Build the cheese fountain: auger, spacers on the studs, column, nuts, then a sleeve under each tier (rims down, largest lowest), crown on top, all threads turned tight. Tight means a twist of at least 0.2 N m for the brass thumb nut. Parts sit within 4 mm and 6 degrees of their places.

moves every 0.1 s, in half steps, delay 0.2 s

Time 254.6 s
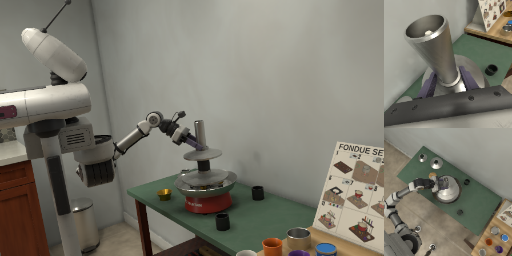C511 R502602643580559487484500401054e377614646

hold
R501504504
hold
hold
R501502502500500500512
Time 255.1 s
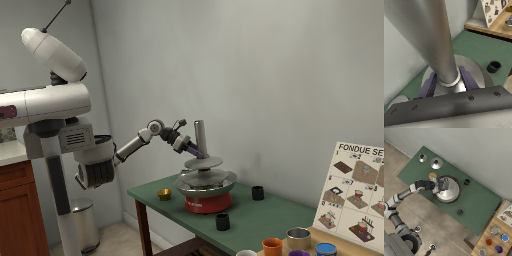C511 R502609643580558487484500401054e376619644

hold
hold
hold
R500500500
hold
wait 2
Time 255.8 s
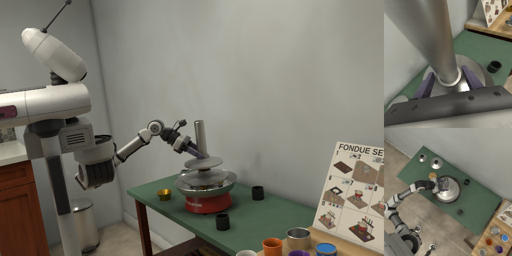C511 R502610643580558487484500401066e376619644

R494494500
R484488502
R472476504
R461464504500500500503
R450452493
R446448478500504500500
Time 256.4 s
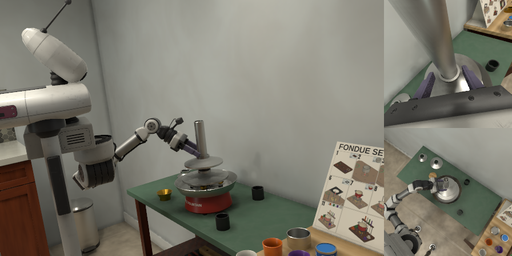C511 R498606644580558487484500401066e374619643

R452464448499508498500
R467488419500512500500
R495514403501518502500
R523534399501522504500
R546546403501522508500
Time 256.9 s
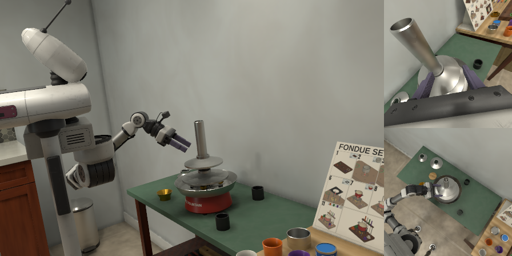C511 R487598631579558482478500402069e366616640

R559552409502520510500
R566558417504518509500
R571564423504514509500
R571574430504508511500
R570582437504502509500
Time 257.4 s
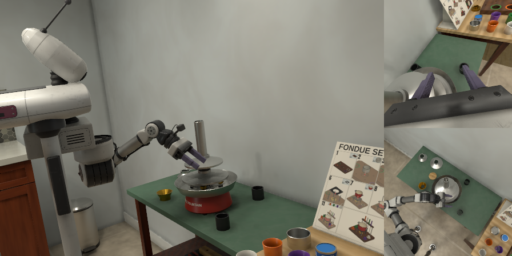C511 R500611607570564470461500408069e379616647

R558592445503494507500
R544600453502486506500
R519598461501482504500
R495588470501484502500
R477568479500488500500
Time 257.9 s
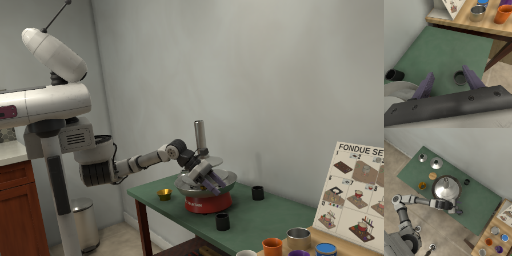C511 R515635591566570474464500407069e399618650

R469546486500492500500
R476526492
R483512496
R493506498
R497502499
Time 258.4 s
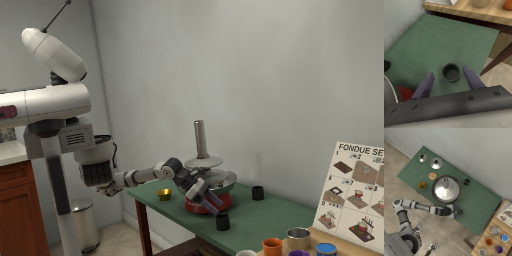C511 R509648587568570480472500404069e395629645

hold
hold
hold
R507512497
R512524493
R518536491
